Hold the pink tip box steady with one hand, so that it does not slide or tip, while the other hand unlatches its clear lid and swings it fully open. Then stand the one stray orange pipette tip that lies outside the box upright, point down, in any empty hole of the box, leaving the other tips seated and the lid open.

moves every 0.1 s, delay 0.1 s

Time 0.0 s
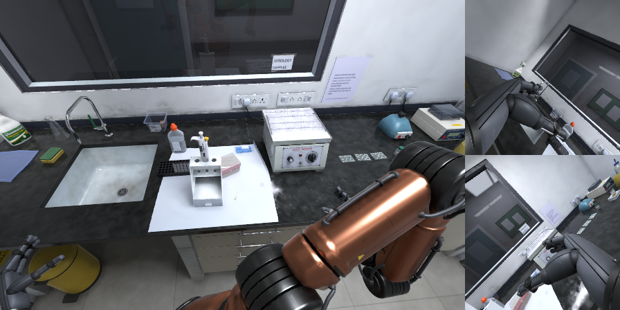C545 R575633337428493569569504573081t513490603i518589604m503590605r489590602e583567305 L390623296541492591591510460081t513510603i518411604m503411605r489410602e393562217

hold
R500501500 L500501500
R500505500e500506500 L500505500e500506500
R500511500e500511500 L500511500e500511500
R500516500e500516500 L500516500e500516500
R500520500e501520500 L500520500e499520500
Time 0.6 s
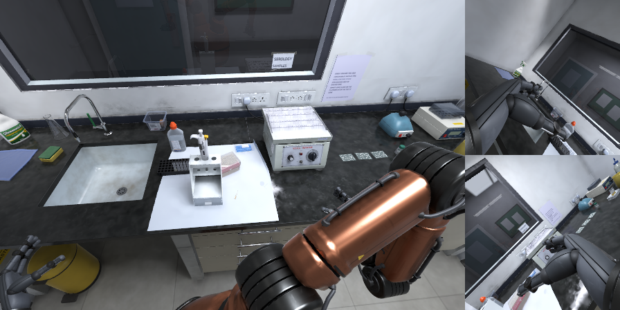C545 R575634337428493569569504573081t513490603i518589604m503590605r489590602e584567306 L390624296541492591591510460081t513510603i518411604m503411605r489410602e393563217

R500524500e502525501 L500525500e498524501
R500524500e502524500 L500524500e499524501
R500520500e500521500 L500520500e500520500
R500518499e500519500 L500518499e500519500
R500518499e500518500 L500518499e500518500
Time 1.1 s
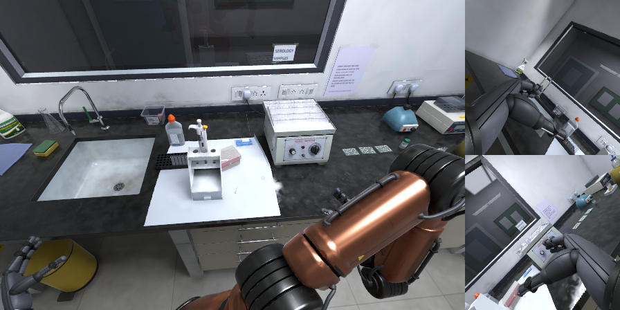C545 R575635337428493569569504573081t513490603i518589604m503590605r489590602e584569306 L390625296541492591591510460081t513510603i518411604m503411605r489410602e392564217

R500519500e500519500 L500519500e500519500
R500519500e499519500 L500518500e501519500
R500519500e499520500 L500519500e501520500
R500520500e500520500 L500520500e500521500
R500520500e500521500 L500521500e499521500
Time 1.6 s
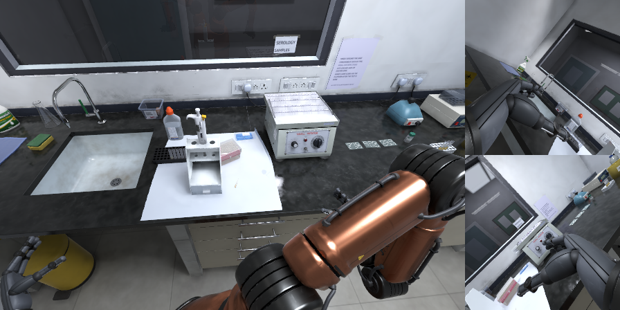C545 R575635337428493569569504573081t513490603i518589604m503590605r489590602e584567306 L390625296541492591591510460081t513510603i518411604m503411605r489410602e392563217

R500519500e500519500 L500519500e500519500
R500519500e500519500 L500518500e500519500
R500519500e500519500 L501518500e500519500
R500518500e500519500 L501519500e500519500
R500518500e500518500 L500519500e500519500
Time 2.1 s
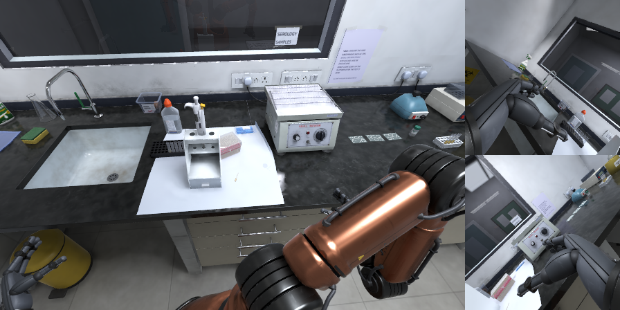C545 R575635337428493569569504573081t513490603i518589604m503590605r489590602e584568306 L390625296541492591591510460081t513510603i518411604m503411605r489410602e392563217

R500518500e500518500 L500518500e500518500
R500518500e500518500 L500517499e501518499
R500517500e499518500 L500517500e501518499
R500515500e498515499 L500515500e502516499
R500510500e497511499 L500510500e503511499
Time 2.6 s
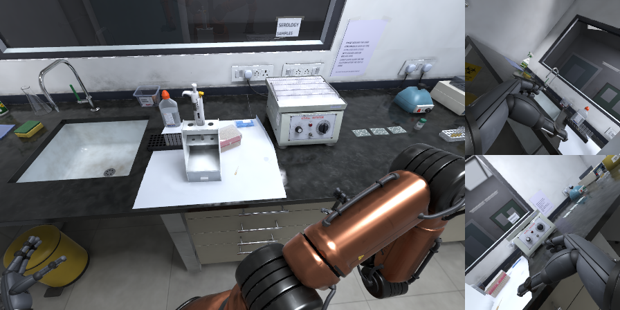C545 R575634337428493569569504573081t513490603i518589604m503590605r489590602e584568306 L390624296541492591591510460081t513510603i518411604m503411605r489410602e393563217

R500505499 L500505500
hold
hold
hold
hold
hold
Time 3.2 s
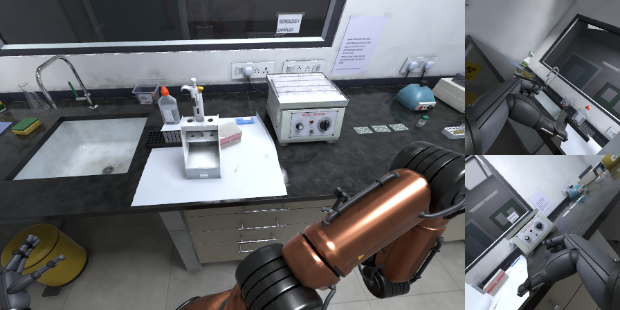C545 R575633337428493569569504573081t513490603i518589604m503590605r489590602e583567305 L390623296541492591591510460081t513510603i518411604m503411605r489410602e393563217

Rt500498500i500502499m500501500
Rt500493497i500509496m500505498r500503499
Rt500486492i500515491m500513493r500509495
Rt499483488i500517489m500517488r500513492
Rt500485488i500514488m500513490r500517487
Ri500508492m500510491r500513490
Ri500506493
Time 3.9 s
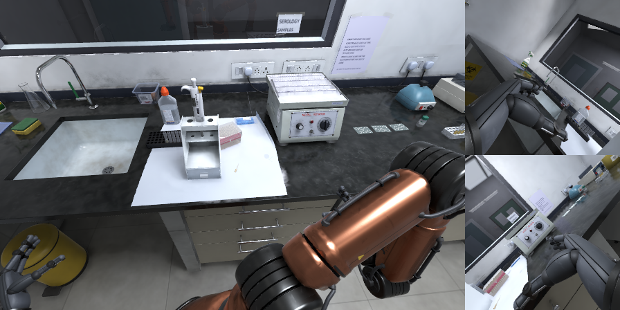C545 R575633337428493569569504573081t512471591i518606594m503606594r489605592e583567305 L390623296541492591591510460081t513510603i518411604m503411605r489410602e393563217

Ri500503497
hold
Rr500501499 Lt500502499i500498499
Lt500507497i500491496m500495498r500498499
Lt498514493i500484491m500487493r500492496
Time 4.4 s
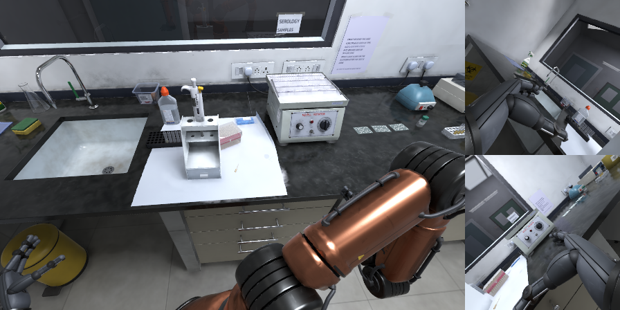C545 R575633337428493569569504573081t512469589i518610590m503611590r489611588e583567305 L390623296541492591591510460081t513512603i518410604m503410605r489410602e393563217

Lt500518488i500482488m500485490r500486491
Lt499514489i500486489m500485488r500485489
Lt500508492i500491492m500490492
Lt501503496i500495494m500493495r500492494
Li500498497m500497498r500495496
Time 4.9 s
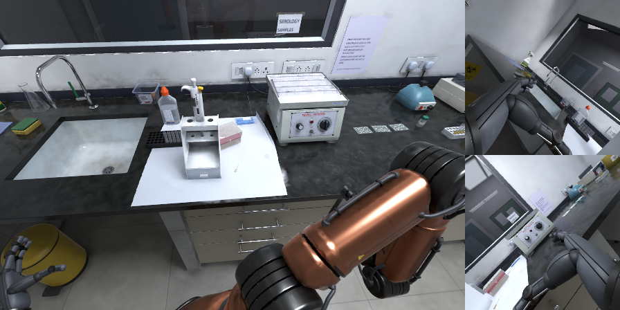C545 R575633337428493569569504573081t512469589i518610590m503611590r489611587e583567305 L390623296541492591591510460081t512530590i518391591m503391592r489392590e393563217

Rt500501501i500497502m500498502r500498502
R494494507500496496500t500508507i500494504m500490508r500490508
R484486516499491490500t500510508i500494504r500493506
R478483522499488487500t500504504i500496504m500495504r500495504
R477484523499488486500i500497503m500497502r500497502
